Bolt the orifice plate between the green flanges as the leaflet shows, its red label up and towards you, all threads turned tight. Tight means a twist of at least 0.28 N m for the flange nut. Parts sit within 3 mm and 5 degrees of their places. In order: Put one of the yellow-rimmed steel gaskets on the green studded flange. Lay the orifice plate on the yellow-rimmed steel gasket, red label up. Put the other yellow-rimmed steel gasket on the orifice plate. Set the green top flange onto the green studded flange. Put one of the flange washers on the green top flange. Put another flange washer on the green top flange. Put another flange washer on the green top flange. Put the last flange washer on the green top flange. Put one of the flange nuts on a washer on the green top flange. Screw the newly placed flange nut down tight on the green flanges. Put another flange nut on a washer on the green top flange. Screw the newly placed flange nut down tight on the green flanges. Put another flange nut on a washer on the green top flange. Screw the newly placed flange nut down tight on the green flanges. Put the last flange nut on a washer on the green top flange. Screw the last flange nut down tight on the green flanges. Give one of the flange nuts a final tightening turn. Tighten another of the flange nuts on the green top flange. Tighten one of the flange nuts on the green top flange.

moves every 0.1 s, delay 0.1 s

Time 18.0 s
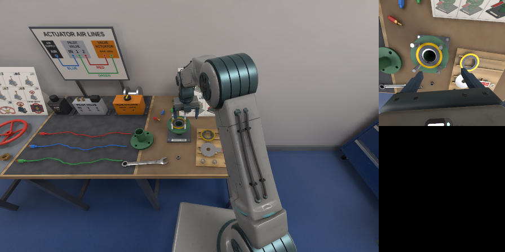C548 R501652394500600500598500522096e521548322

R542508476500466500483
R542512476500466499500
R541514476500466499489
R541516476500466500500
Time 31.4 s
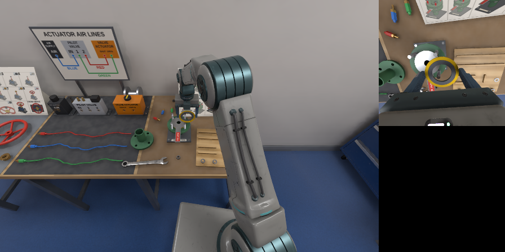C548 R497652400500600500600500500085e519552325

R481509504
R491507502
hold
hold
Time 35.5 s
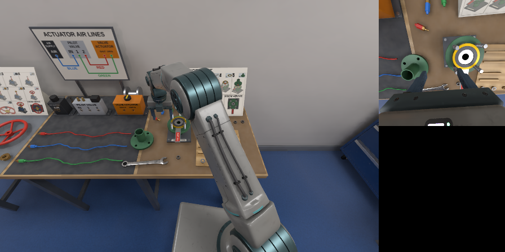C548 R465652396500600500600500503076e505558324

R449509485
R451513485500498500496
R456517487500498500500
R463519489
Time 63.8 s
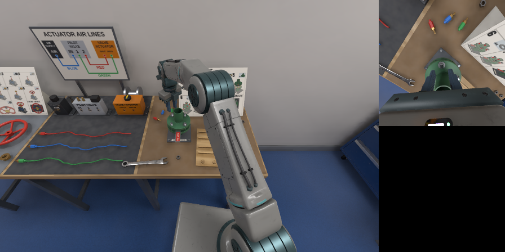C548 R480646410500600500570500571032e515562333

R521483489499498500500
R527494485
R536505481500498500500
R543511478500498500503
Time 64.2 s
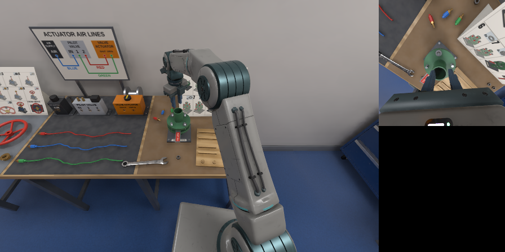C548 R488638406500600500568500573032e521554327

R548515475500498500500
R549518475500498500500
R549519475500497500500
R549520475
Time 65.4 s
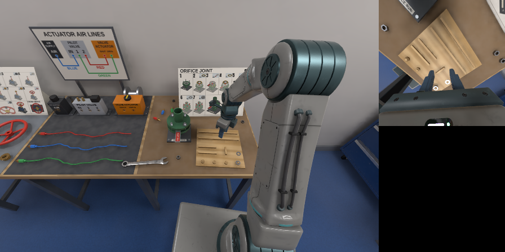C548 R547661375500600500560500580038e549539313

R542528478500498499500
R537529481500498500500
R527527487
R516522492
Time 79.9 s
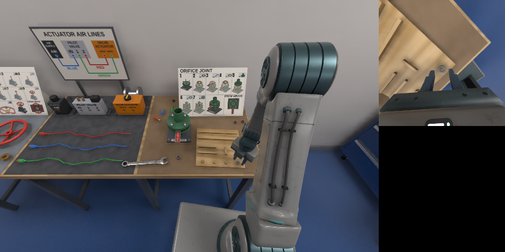C548 R564681348500600499570500429035e548540316

R500509500
R500507501
R500504500
R500501500
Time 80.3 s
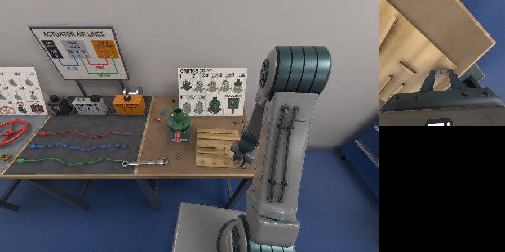C548 R564685349500600499570500429035e550543319

hold
R500500500500500500465
hold
hold
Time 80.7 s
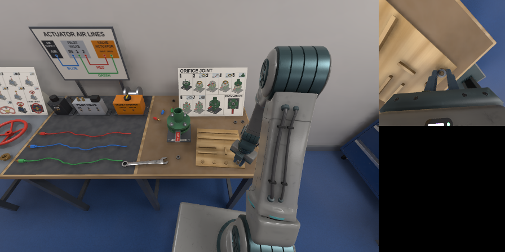C548 R564685348500600499570500429023e550543320

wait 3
R499490501
R498481502
R491476507
R484477514
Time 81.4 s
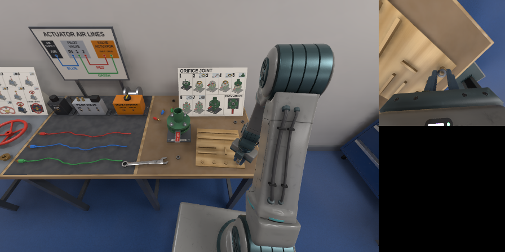C548 R564681349500600500570500429023e548541317

R475477523
R469477528
R465477532
R463478533
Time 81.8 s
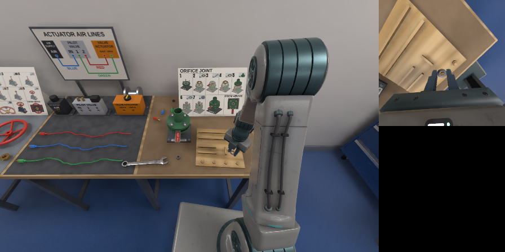C548 R554671358500600499570500429023e539538312

R463480534
R463481534
R462482534
R462482534
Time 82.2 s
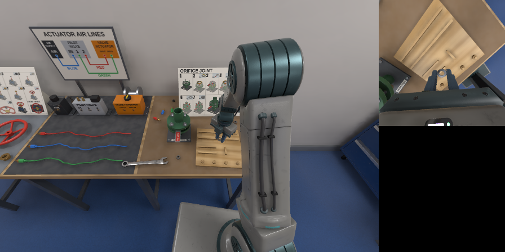C548 R539662372500600499570499429023e531539312

R462483534
R463483534
R462484534
R462484534e480516513
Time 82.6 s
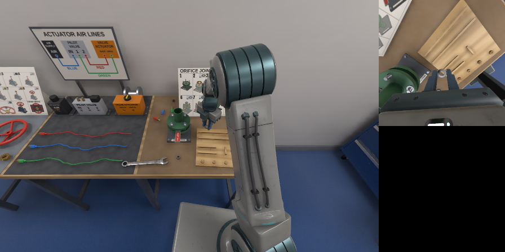C548 R523655386500600499570499429023e524543316

R462485535
R462486535
R465489532
R470492528
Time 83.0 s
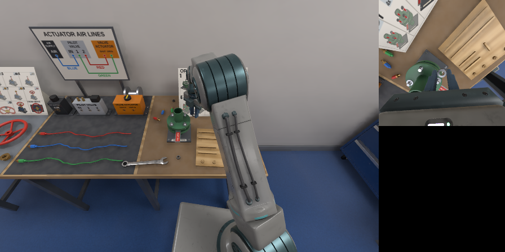C548 R507649401500600499570499429023e516550322

R477498520
R485503514
R493503507
R498501502
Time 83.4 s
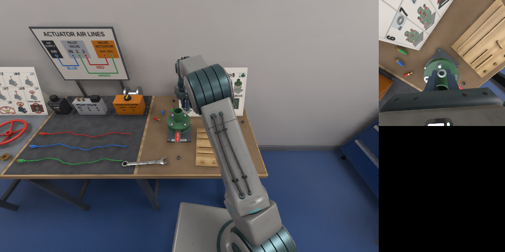C548 R497647410500600500570499429023e512558328

hold
hold
hold
R500500500
hold
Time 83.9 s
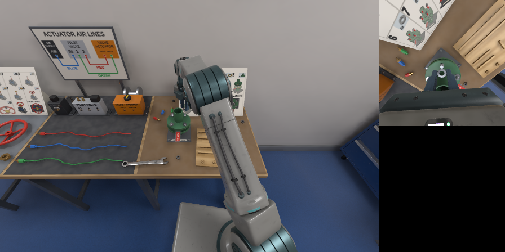C548 R496648411500600500570500429023e511559329

hold
R500508500
R500517500
R500521500
R500519501
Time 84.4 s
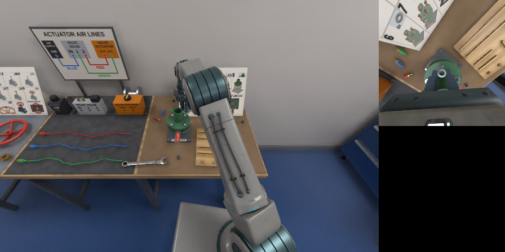C548 R496652411500600500570500429023e511560329

R501514500
R501510500
R501507500
R500507500
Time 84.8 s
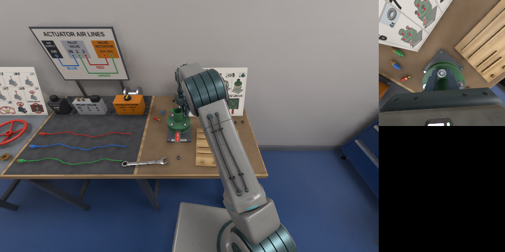C548 R496658411500600500570500429023e511563331

R500507500
R500507500
hold
hold
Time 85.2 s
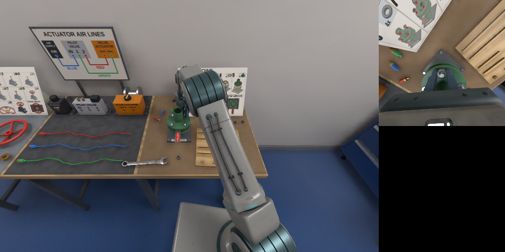C548 R496661411500600500570500429023e510564332

hold
hold
R500500500500500500510
R500500500500500500509
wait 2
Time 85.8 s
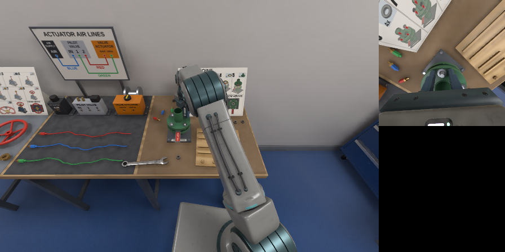C548 R496661411500600500570500429032e510564332

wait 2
R501491500
R503483500
R509482501
R517489502
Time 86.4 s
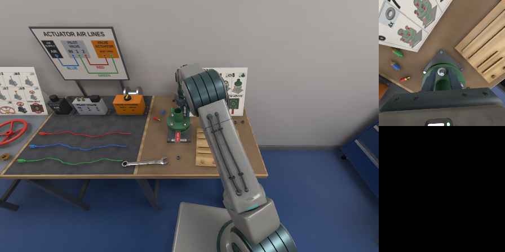C548 R497657411500600500570500429032e511562331

R530497505
R540503506500499500500
R548508507
R551511507500499500500
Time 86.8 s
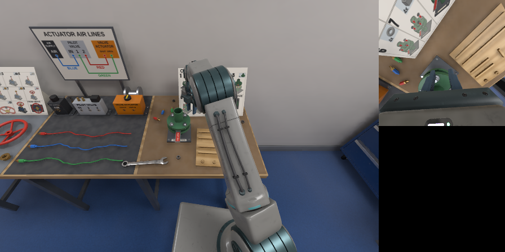C548 R508655413500600500571500429032e516560332

R552514508
R552516508500499500500
R552517508
R552516509501499500500
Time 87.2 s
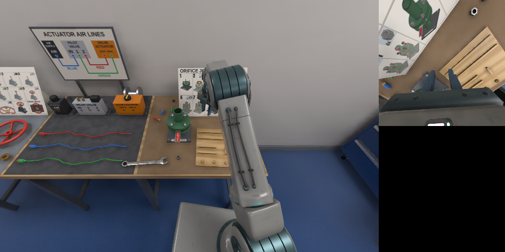C548 R530661415500600500572500430032e526562336

R551517508
R551518508500499500500
R551519508
R550519508500499499503
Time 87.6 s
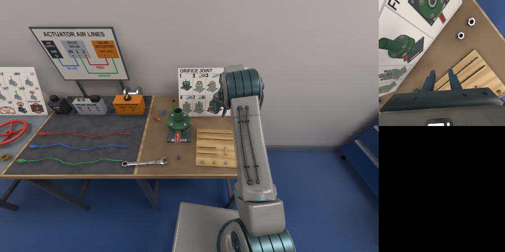C548 R551668419500600500573500431032e538568342

R547520507
R542521506
R532520505
R520516503
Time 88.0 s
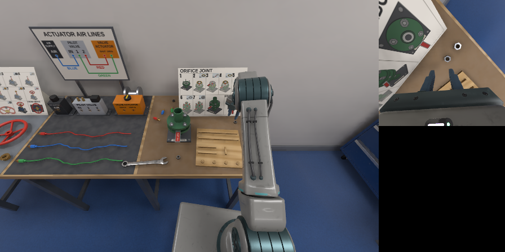C548 R571677421500600499573499432035e549576346

R509509501
hold
hold
hold
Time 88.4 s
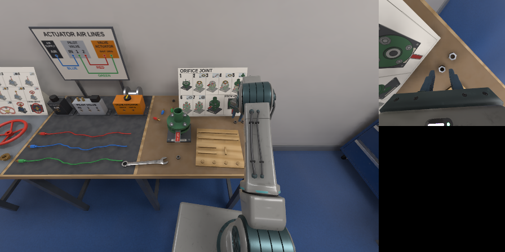C548 R576681422500600500573499432035e552580348

hold
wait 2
R500507500500499500496
R500514499500499500495
R500516499
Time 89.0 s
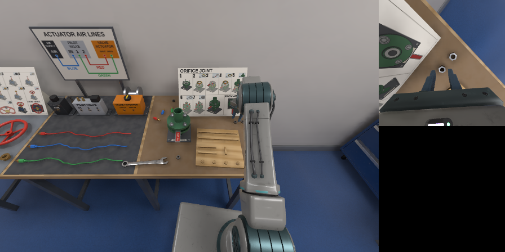C548 R576683422500600500574499433030e552581348

R499513499
R500509499
R500507500
R500504500
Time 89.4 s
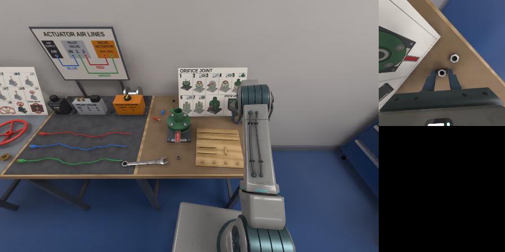C548 R576688422500600500574499433030e552584349

hold
hold
R500500500500500500470
hold
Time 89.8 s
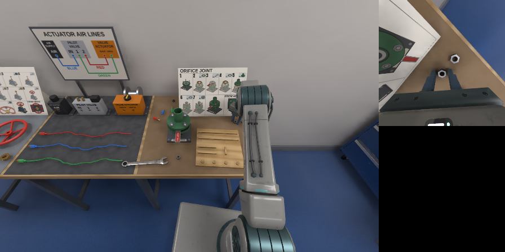C548 R576689422500600500574499433029e552584350

hold
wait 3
R499490499
R497480499
R488473498501498500500
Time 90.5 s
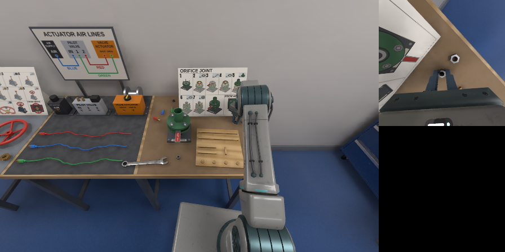C549 R576688422500600500574499433018e552583349

R478473496500495500500
R465472495500493500500
R457472494500492500500
R453472493500491500500
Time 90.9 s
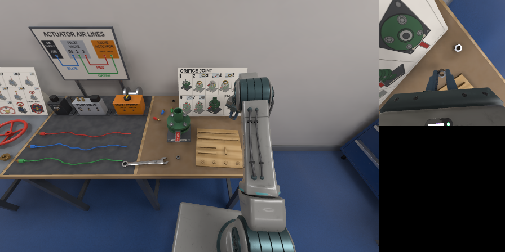C548 R567676421500600500578500437018e547574345

R453474492499490500500e474479487
R452475492499491501500e474482487
R450476492499491501500e476484487
R450477492500491500500
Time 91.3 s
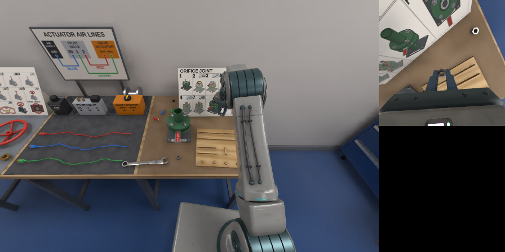C548 R548665418500600500585500448018e537565340

R450478492500491500500
R450478493500491500500
R450479493500491500500
R449479492500490500500
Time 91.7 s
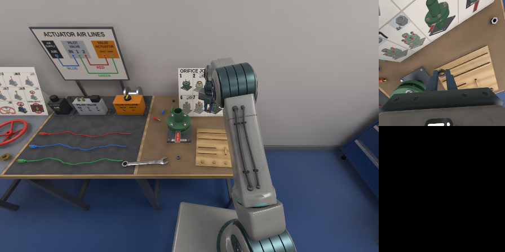C548 R527656415500600500591500459018e527559334

R450481492500491500500
R454484493500493500500
R460488494500495500500
R470495496
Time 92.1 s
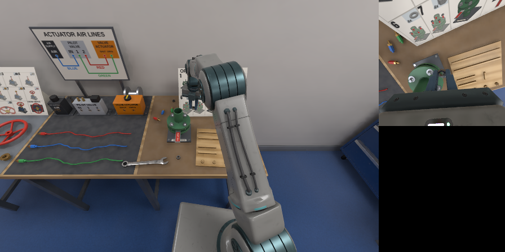C548 R506648412500600500596500471018e519557330

R480501497
R491503499499499501500
hold
R500500500500500500500
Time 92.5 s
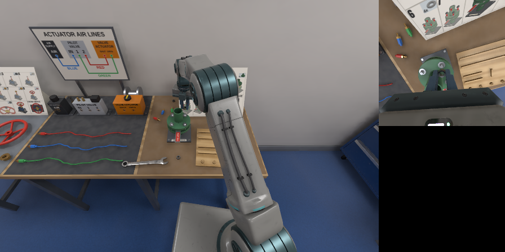C548 R496647411500600500597500474018e516558329

R500500499
hold
hold
hold
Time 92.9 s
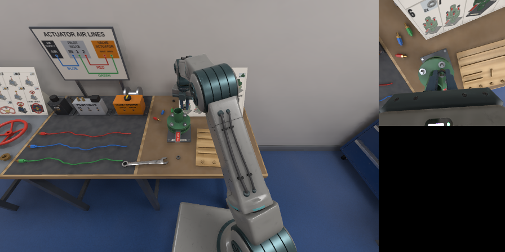C548 R496647410500600500597500474018e516558329

hold
R500508500
R501517501
R501521501
R500519500
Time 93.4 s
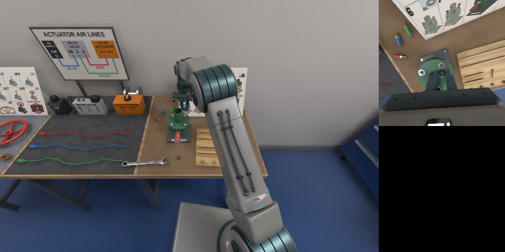C548 R496651411500600500597500474018e515559330

R500513500
R500509500
R501507500
R501507500
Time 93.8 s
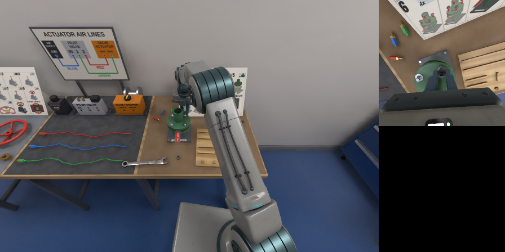C548 R496657411500600500597500474018e515561332

R500504500
hold
hold
R500502500500521500500
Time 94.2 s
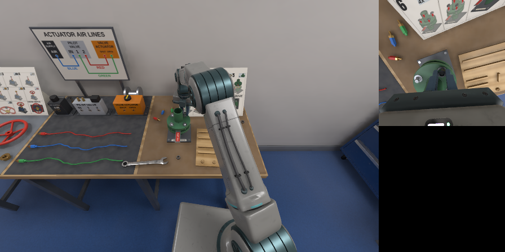C548 R496658411500600500597500474018e515562333

R500502500500543500500
R500502500500553500500
R500502500500553500500
R500502500500554500500
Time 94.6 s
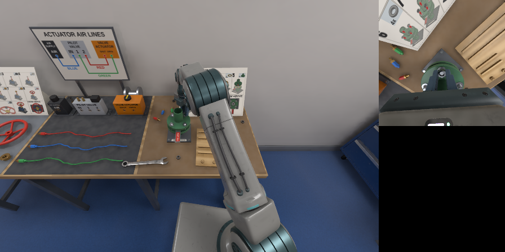C548 R496658411500600500567500426018e511562331

R501502500499547500510
R501502500500509500508
R500501500500468500500
R500498500501447500500
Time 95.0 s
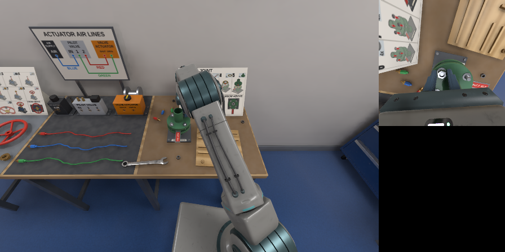C548 R497659410500600500537500407026e508564330

R500499500500443500500
R500499500500442500500
R500499500500450500474
R500499500500489500500
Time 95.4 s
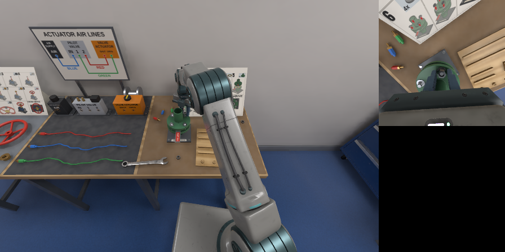C548 R496659411500600500593500463021e513562332

R500499500500531500500
R500499500500553500500e483503495
R500499500500558500500
R500499500500558500500
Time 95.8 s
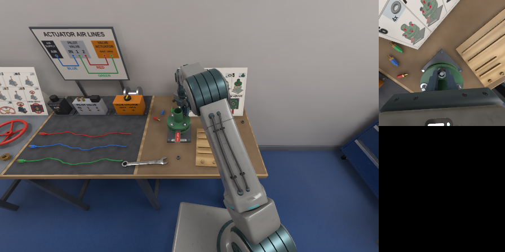C548 R496658411500600500570500429018e511562331

R500499500500550500510
R500499500500511500508
R501500500500469500500
R501500500500447500500
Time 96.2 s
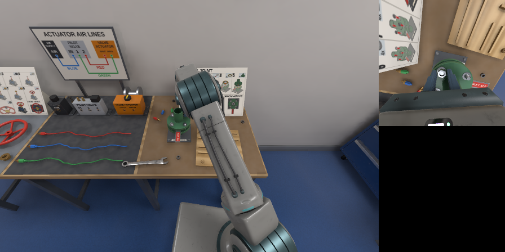C548 R496658411500600500537500407026e507564330

R501500499500442500500
R500500500500442500500
R500500500500450500474
R500500500500489501500
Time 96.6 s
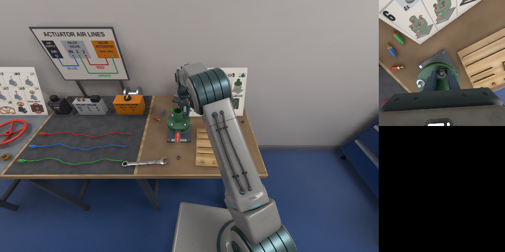C548 R496658411500600500593500463021e513562332

R500500499500531501500
R500500500500553500500
R500500500500558500500
R500500500500558500500
